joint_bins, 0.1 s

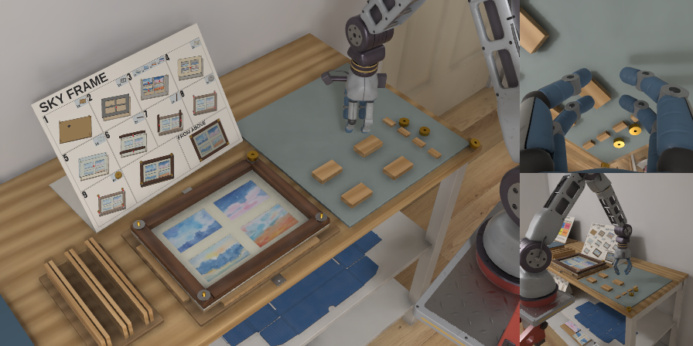R joints 17 32 116 1 32 32, 758 -141 872, 1 0 -100, 65 -76 0, 31, tips 18 -24 146, 18 23 147, -18 23 146, -18 -23 146. Torso joints 403. Base. Camera 155 914 1919, 45 -53 -72, -76 -65 0

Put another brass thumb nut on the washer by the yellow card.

139 128 128 127 128 99 62 128 128 128 128 128 128 128 128 128 128 128 128 128 128 128 128
